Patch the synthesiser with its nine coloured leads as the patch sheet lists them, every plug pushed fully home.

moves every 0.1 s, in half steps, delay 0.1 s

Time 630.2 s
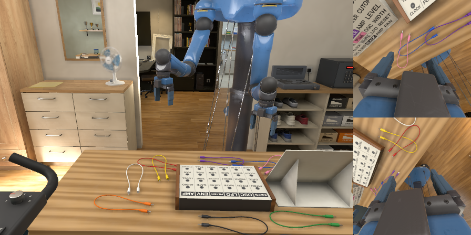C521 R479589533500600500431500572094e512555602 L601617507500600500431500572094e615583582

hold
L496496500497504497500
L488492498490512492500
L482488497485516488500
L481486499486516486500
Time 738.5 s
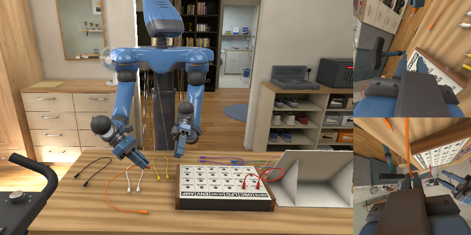C521 R468619437574564479527500596010e421615523 L499623458487562423478574564028e517645553

R503372510500508500500 L547518561479540426500
R507380520500510500500 L544518558482536429500
R523420552497508497500 L534512545487528444500
R538466585495506492500 L521506529493518463500
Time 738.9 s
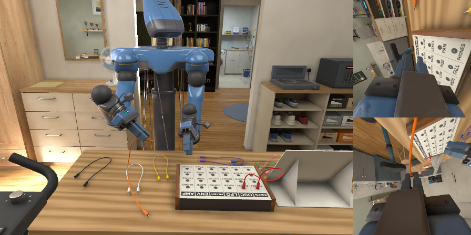C521 R469593442573564474534500594010e423606518 L509627471496555417538578550028e521654569

R541498606494502489500 L511502515496508481500
R536512612495500490500
R529516599497500492500
R519514578498500493500
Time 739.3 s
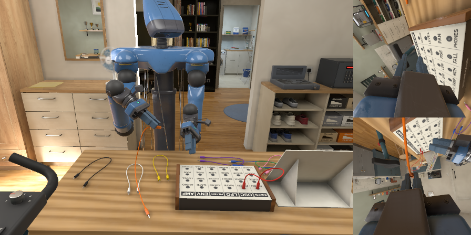C521 R477592464576557469536502593010e427621527 L511627473497554416550574545028e522656575

R513510561
R511508551500498496500
R507506548498498495500
R507506548
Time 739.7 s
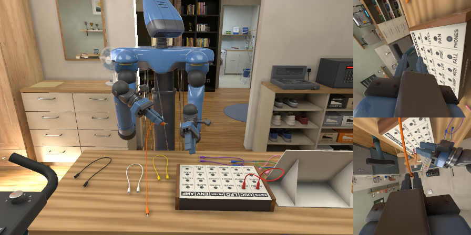C521 R480594477578554468537502593010e428630535 L511627473497554416550574545028e522656575

R507506548499500497500
R506504547499500497500
R505504549500500496500 L500500500
R503504548500500496500
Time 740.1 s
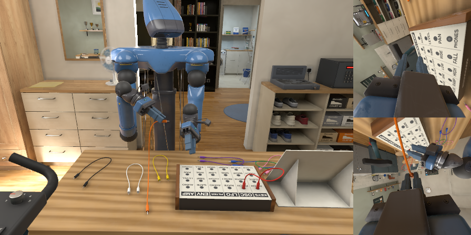C521 R481595488579552467537502593010e429636541 L511627473497554416550574545028e522656575

R503504548499500497500
R504504546499498497500
R503504542499498497500
R502502535499500497500
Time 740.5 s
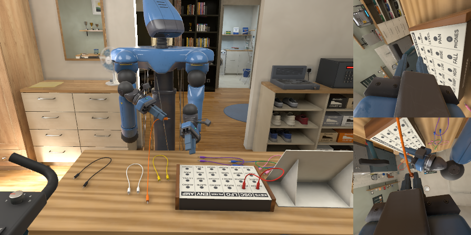C521 R482596498581549467537502593010e429641546 L511627473497554416550574545028e522656575

R501500520
R500500506
hold
hold
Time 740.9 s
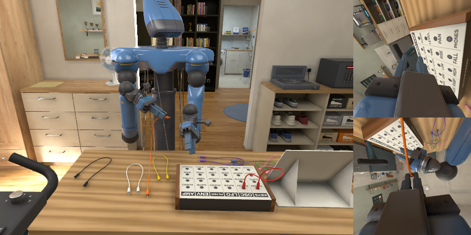C521 R482596502581548467537502593010e429642549 L511627473497554416550574545028e522656575

hold
R487490489493502502500 L484494496502502490500
R471480474485504505500 L464486488505504481500
R447468454475508510500 L437474485510506469500
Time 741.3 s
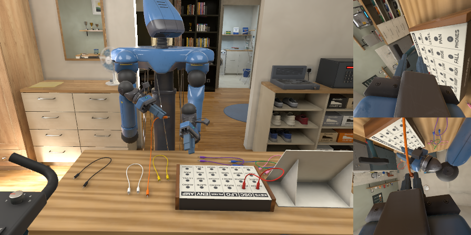C521 R480595500580548464538506592010e428642548 L509626472499554416554571545028e521656573

R425462437466510515500 L416468485511508461500
R411478430464512521500 L398478487512508457500
R404502425462514526500 L392496491513506456500
R410528434467512530500 L398530493510506457500
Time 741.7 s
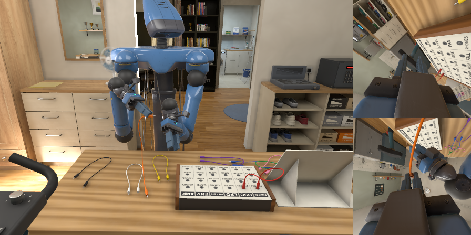C521 R463589486570547447542533585010e422638542 L490621469512560421574547547028e508649562

R423546445474510529500 L409560493505508459500
R442544461483508523500 L421582494502510462500
R462530477489506517500 L432592498501512464500
R483516489 L439592502498514467500
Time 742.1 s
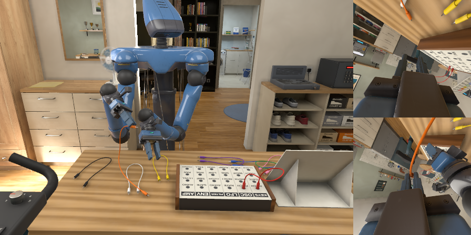C521 R448598475557549434538555574010e416641546 L470636468526557422588520544028e497647564

L445586509498516471500
L458564510500514478500
L474542507499510487500
L488522504498506493500
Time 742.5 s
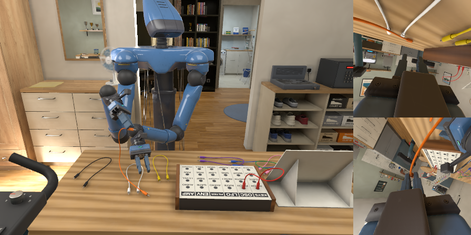C521 R446599474556549433538557573010e416642548 L459652469529551419594502534028e496649570

hold
hold
hold
hold
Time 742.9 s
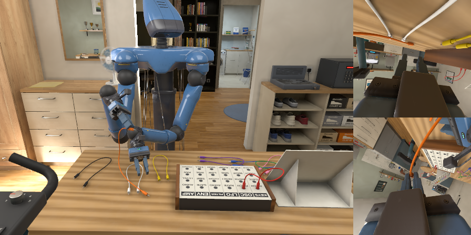C521 R447599474556549433538557573010e416642548 L459654469528550418595500533028e496649571

hold
R500500500499500502500 L496508488503492503500
L490520475509484505500
L486532458512472509500
L486538447515462512500
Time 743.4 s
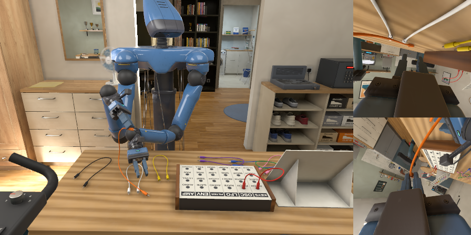C521 R447599474555549433537557573010e416642548 L458656467532553421592501538028e493647568

L496528454514458509500
L507516464512456507500
L514510475509458505500
L522506483507462503500
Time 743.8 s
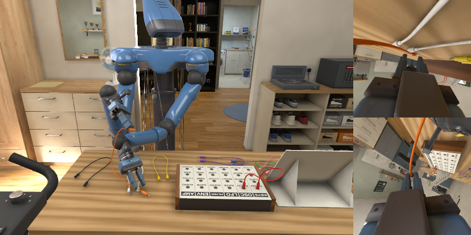C521 R446599474555549433537557573010e416642548 L457663456550562440576502565028e481629551

L525510490506472500500
L519516494502486501500
L512520496500496500500
L505516498
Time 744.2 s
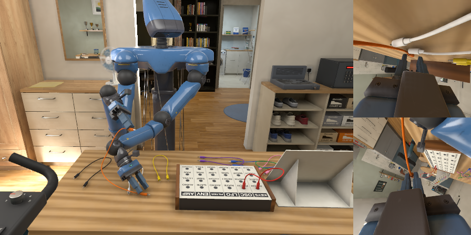C521 R446599474555549433537557573010e416642548 L461665453561564454560500580028e476615541

L500508500500500500472
R499498502
hold
hold
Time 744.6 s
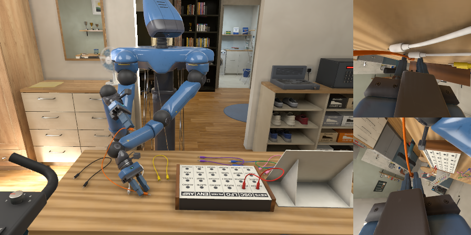C521 R447599474555549433537557573010e416642548 L462667453562564454560500580027e476613541

hold
hold
hold
hold
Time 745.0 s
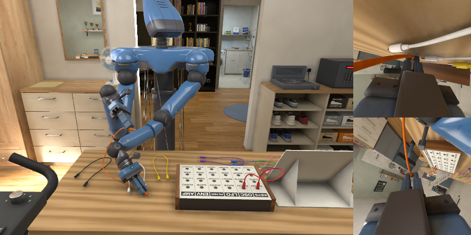C521 R446599474555549433537557573010e416642548 L462667453562564454560500580010e476613541

hold
R498498499
R486486508494502498500
R470468516486504497500
R450448530477506498500
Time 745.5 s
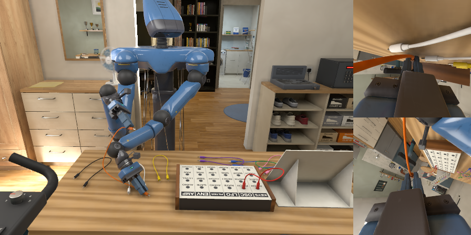C521 R445598475555548432538558572010e415642548 L462667453562564454560500580010e476613541

R438436539470506499500
R448444536475506499500
R465462525483504500500
R483480511491502501500
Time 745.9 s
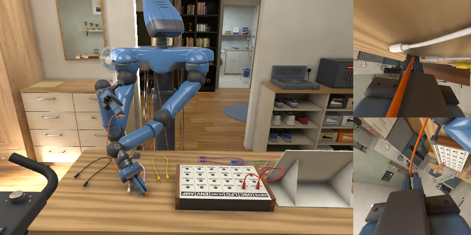C521 R434586483552534422542570558010e407643550 L462667453562564454560500580010e476613541

hold
hold
R500500500
hold
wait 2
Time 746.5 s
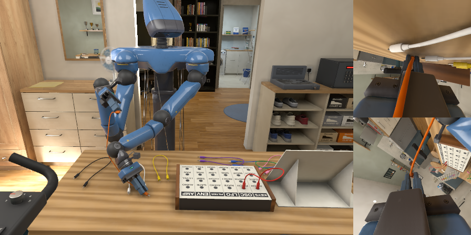C521 R432583484552531420542572555010e406643550 L462667453562564454560500580010e476613541

R498500499
hold
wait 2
L503482497
L510460497
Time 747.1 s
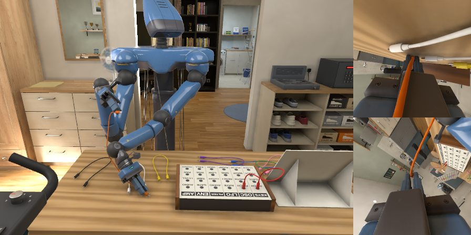C521 R431583484552531420542572555010e406643550 L462667453562564454560500580010e476613541

L520434503497500501500
L528416511497498503500
L538414519489492513500
L549422523478484524500
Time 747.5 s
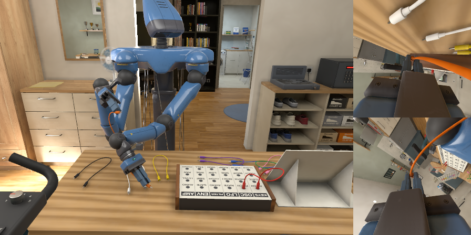C521 R431583484552531420542572555010e406643550 L465654454560565453560502580010e480621544

R503500497499500502500 L558428527474480529500
R516504487496496509500 L568430535471476536500
R533512476492490521500 L580432543467472541500
R558524460487482534500 L593440542465470547500
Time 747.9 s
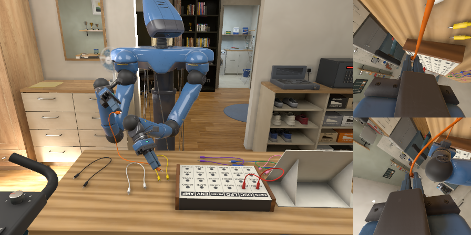C521 R432584483552531420539574555010e407643549 L478637460552568448545530584010e489633549

R582534448484476547500 L604450535466466551500
R598542445481472555500 L612460526468462556500
R607546451479468556500 L615464518466460560500
R610548454478464558500 L617468514466458562500
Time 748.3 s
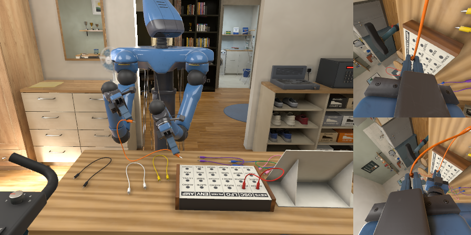C521 R449591472553540426503587549010e418641546 L499625468538572441505562579010e502641552

R606548457477464560500 L615470514468458563500
R606548457477462560500 L613468513469458563500
R609548456477458562500 L613470511469458563500
R609548456477454562500 L614474509471456564500
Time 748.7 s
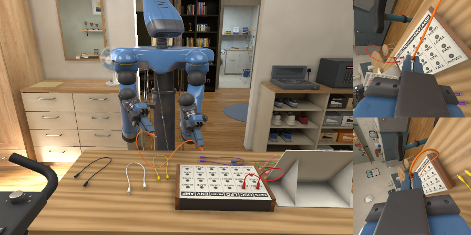C521 R473602462553552433453584528010e432638544 L525619471523570433451568554010e518645552

R606548457477452562500 L616482506478456564500
R603548460475450561500 L614500492485458563500
R600546463475448559500 L611516478492460561500
R597544471477446560500 L604532469500466556500
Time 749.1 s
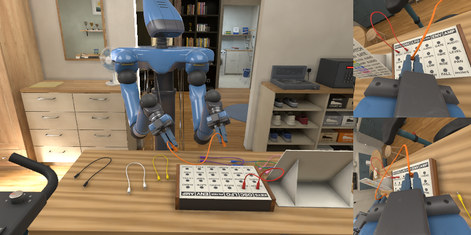C521 R496613453548565441416553490010e445631540 L550615471513567427411540521010e535646553

R593546480478444558500 L592540467506470547500
R583564489481448550500 L569534475506478534500
R569580494484456541500 L545522487504486523500
R537588499491474524500 L521508495502492511500
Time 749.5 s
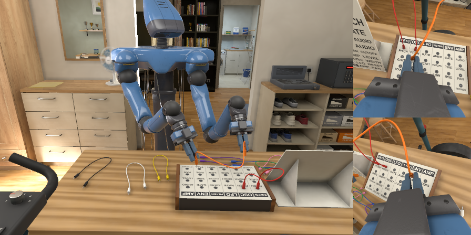C521 R517625448541575448415511449010e457621538 L571623465504572430400505499010e548643553

R508584501
R496566500
R496542500
R497520501
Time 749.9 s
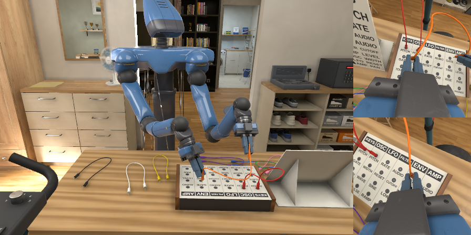C521 R522643448539577450421500439010e458624541 L573624464503572431400500496010e550642552

hold
L500500500
hold
hold
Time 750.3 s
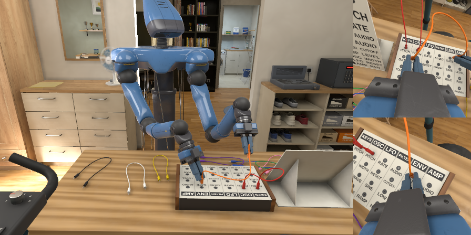C521 R522645448539577450421500439010e458625541 L573624464503573431400500496010e549642552

hold
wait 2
L497498501
hold
hold
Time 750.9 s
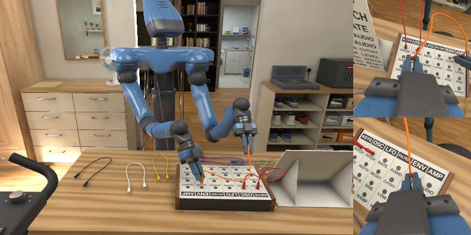C521 R522645448539577450421500439010e458625541 L573624464503573431400500496010e549642552

hold
R502504501
R503508499
R501510498
R500510500
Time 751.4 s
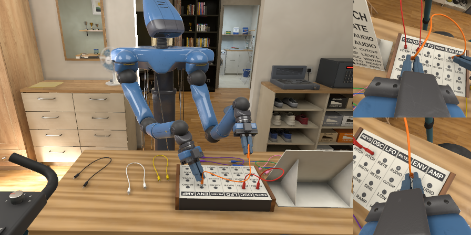C521 R522646448539577450421500439010e458625541 L573624464503573431400500496010e549642552

R499508502
R499508502
R499510502
R500510500500500500500
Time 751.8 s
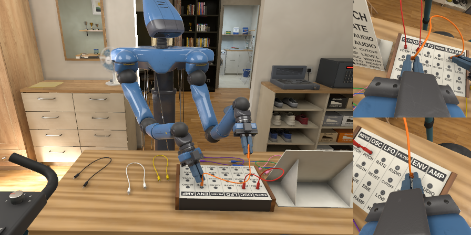C521 R522648447539577449421500439009e457625542 L573624464503573431400500496010e549642552

R500510500
R500510500
hold
hold
R500516500
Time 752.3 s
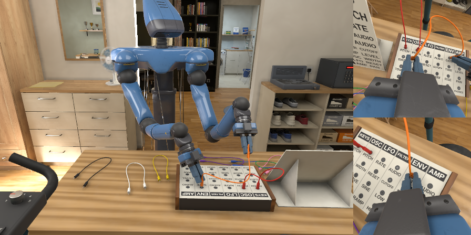C521 R522648448539576449421500439009e457626542 L573624465503572431400500496010e549642552

R500526500
R500532500
R497540501
R497550503
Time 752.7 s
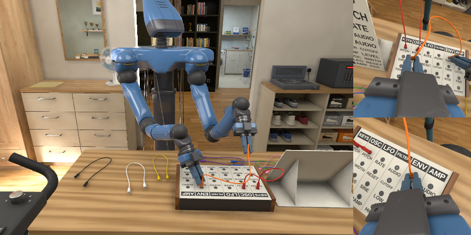C521 R522650447540575447421499439010e457627542 L573624465503572431400500496010e549642552

R497556503 L502504494
R497554503
R497558503
hold
